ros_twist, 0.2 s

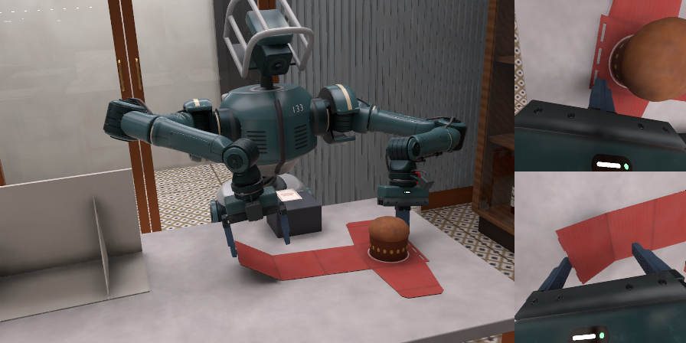R 479 -156 64, 3 13 -99, 11 99 13, 109. L 466 200 16, 27 -13 -95, -13 -99 10, 0. Base. Camera 1455 -385 571, -92 22 -32, 25 97 -6

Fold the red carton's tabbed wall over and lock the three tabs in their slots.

right_twist: {linear: {x: 0.002, y: 0.024, z: 0.077}, angular: {x: 0.55, y: -0.04, z: 0.05}}
right_gripper: {position: 0.108}
left_twist: {linear: {x: 0.000, y: 0.000, z: 0.000}, angular: {x: 0.00, y: 0.00, z: 0.00}}
left_gripper: {position: 0.000}
cmd_vel: {linear: {x: 0.000, y: 0.000}, angular: {z: 0.00}}
